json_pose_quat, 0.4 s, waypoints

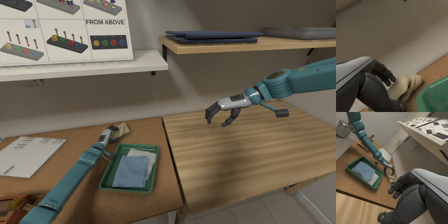R 447 -283 278, 8 19 -98, 37 91 20, 45, tips 15 17 124, 21 76 125, 4 76 125. L 693 205 36, 63 -29 -72, -74 5 -67, 47, tips 15 -16 125, 21 -78 125, 4 -78 125. Base. Head -12 38. Camera 162 -18 592, 77 -16 -62, -21 -98 0
{"right": {"position": [0.447, -0.283, 0.278], "rotation": [0.020, 0.194, 0.976, 0.099], "gripper": 0.045, "thumb": [0.015, 0.017, 0.124], "index": [0.021, 0.076, 0.125], "middle": [0.004, 0.076, 0.125]}, "left": {"position": [0.693, 0.205, 0.036], "rotation": [0.158, -0.600, 0.707, -0.339], "gripper": 0.047, "thumb": [0.015, -0.016, 0.125], "index": [0.021, -0.078, 0.125], "middle": [0.004, -0.078, 0.125]}, "base": [0.000, 0.000, 0.000], "head": [-0.209, 0.664]}

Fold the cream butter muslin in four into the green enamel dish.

{"right": {"index": [0.021, 0.077, 0.125], "middle": [0.004, 0.077, 0.125]}, "left": {"position": [0.713, 0.200, 0.035], "rotation": [0.138, -0.600, 0.699, -0.363]}, "head": [-0.212, 0.664]}
